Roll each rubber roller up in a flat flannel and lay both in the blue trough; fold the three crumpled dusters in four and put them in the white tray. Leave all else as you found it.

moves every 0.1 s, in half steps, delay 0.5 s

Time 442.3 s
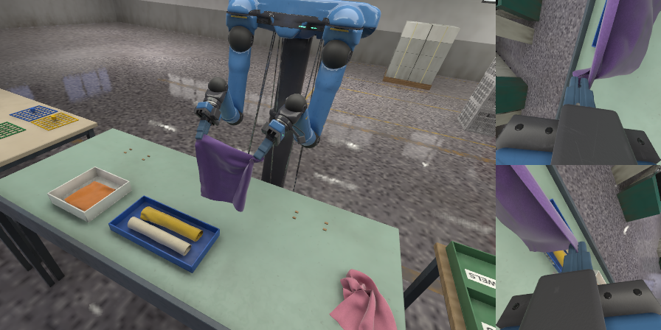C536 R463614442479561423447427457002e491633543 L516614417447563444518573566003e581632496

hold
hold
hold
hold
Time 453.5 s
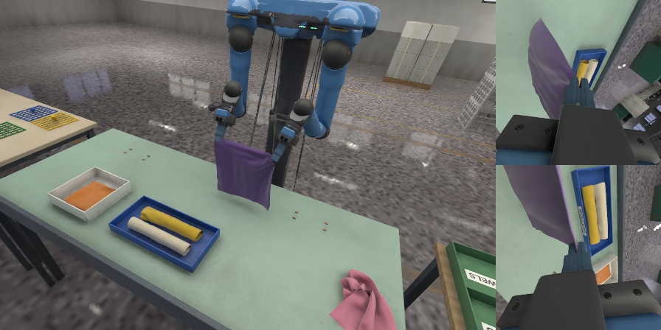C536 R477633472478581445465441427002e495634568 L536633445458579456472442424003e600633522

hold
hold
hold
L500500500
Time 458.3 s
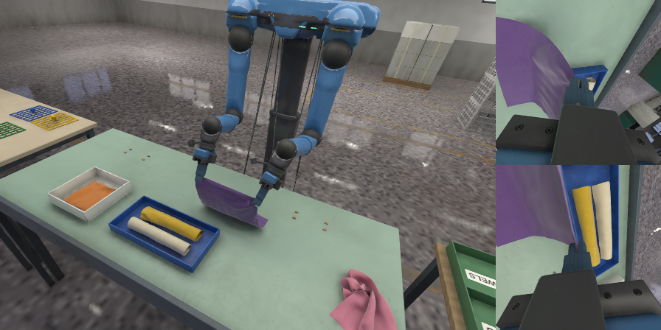C536 R461662438482586453463449422002e490633541 L520662410461584463469450419003e584633499

hold
hold
hold
hold
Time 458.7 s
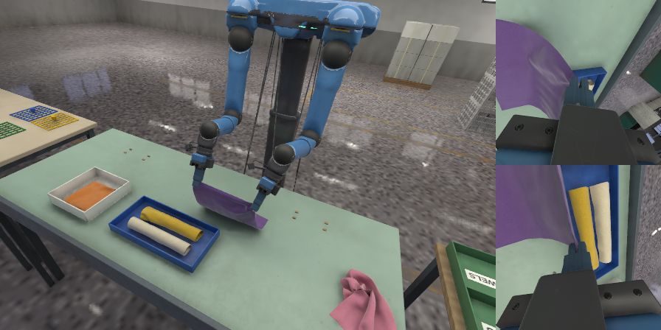C536 R460664434482586453463450422002e489632537 L518664407461584463469450419003e582632495

hold
hold
hold
R503510501498502501500 L499510498497502499500
R503520503496502501500 L499520498496504499500
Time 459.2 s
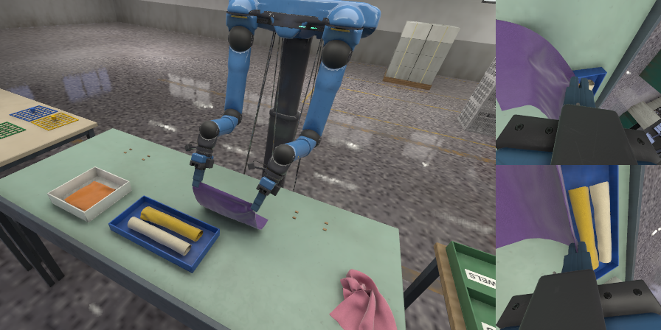C536 R459664434482586453463450422002e489632537 L518664407461584463469450419003e582632495

R502524506494502502500 L497524499494504500500
R502526506495502504500 L499528496492504501500
R504530507495502504500 L499528496492504501500
R505528509495502504500 L499528498490506501500
R506526513493500504500 L501526504489506499500
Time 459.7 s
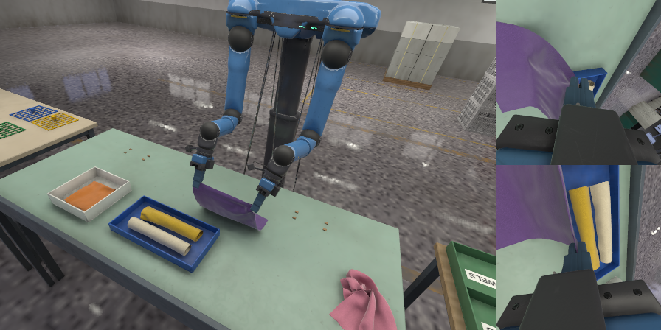C536 R460665434482586453463449422002e489632538 L518665406461584463468450420003e582632495

R509524516493502504500 L505524509489508497500
R512522523492502507500 L509520514486510496500
R515522527492502507500 L511520522486510496500
R516522530492502507500 L513522527485508494500
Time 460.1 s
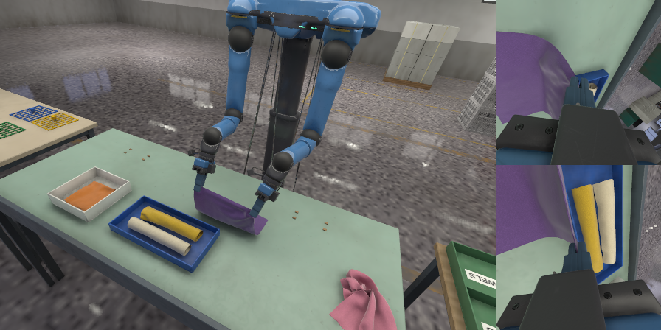C536 R460672436479584449463445425002e491633542 L518672405460582459465445424003e583633497

R517520532492502507500 L515522527485508494500
R517522532493502504500 L515522527489506497500
R516524530493500504500 L513522527491504499500
R514526529493500504500 L513524527492502501500
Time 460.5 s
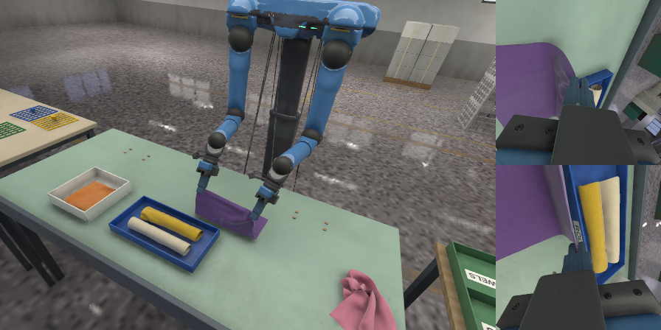C536 R462677439475580446464440428002e493634549 L519677407459579455460439431003e586634501

R511526528494500502500 L513526527494500502500
R513526527494500502500 L513526527495500504500
R514526529494500502500 L513526527495500504500
R513524527495500504500 L514526529497500503500
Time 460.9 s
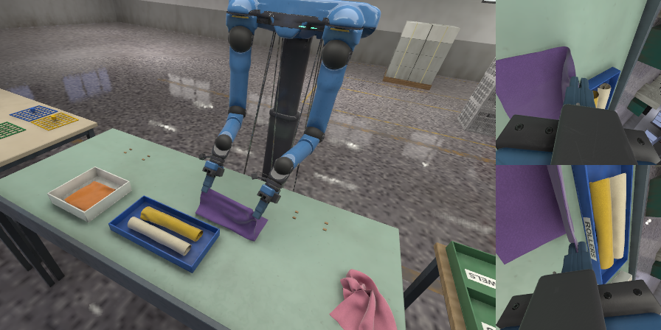C536 R466683447470575441466434433002e494634559 L522683414458575449454434441003e591634509

R512524525 L513524527497500503500
R510524524496500501500 L512524523497500503500
R509522520 L509524520
R507522516 L507520516
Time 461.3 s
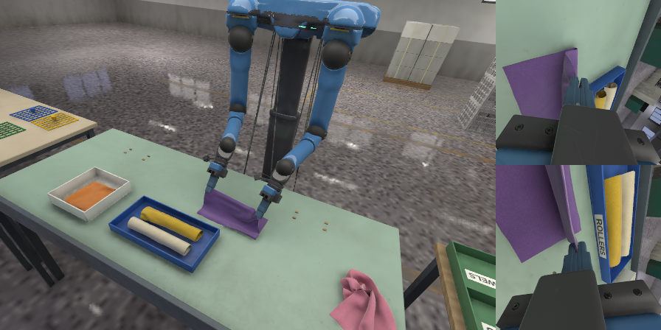C536 R469689453469572438467430436002e495634567 L525688420457572446455431444003e595634516

R507522515 L507520515
R506520513 L506520513
R506518511 L506520513
R506518511 L506518511
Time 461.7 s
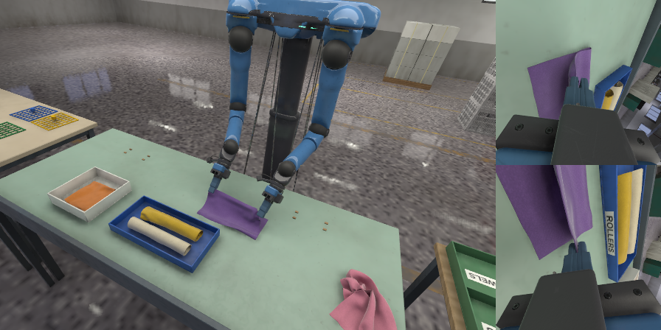C536 R472694459468569436468428438002e495633573 L528694426455570444456428446003e599634521

R506516511 L503514510
R503514510 L502512508
R502510506 L504510507
L501506504
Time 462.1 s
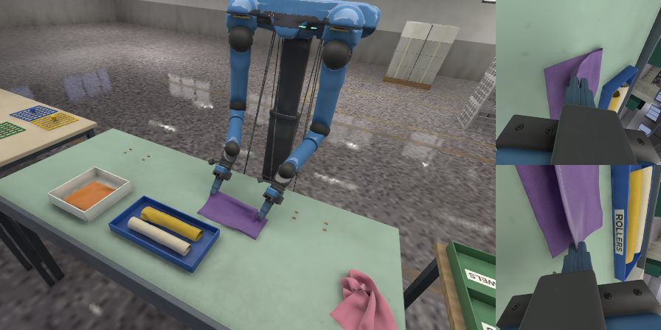C536 R473699462468569436468428438002e495632575 L529699429455570444456428446003e601633523

R501502502
L500500500
R500500500
hold
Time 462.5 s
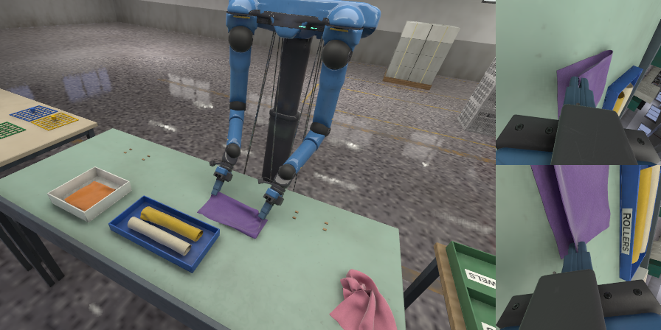C536 R474702464468569436468428438002e494632576 L530702431455570444456428446003e601633523

hold
hold
R502498506
R503498510500500500510 L500500500500500500510
R502500508500500500507 L500498500500500500506
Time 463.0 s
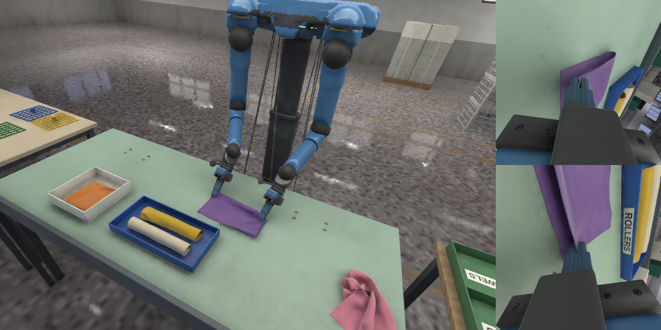C536 R474703464468569436469428438002e494632576 L530702431455570444456428446003e601633524

R501498502500500500515 L501498502500500500514
R501498502
R501498502500500500506 L501498502500502500515
R503498501 L501496504
R503498501
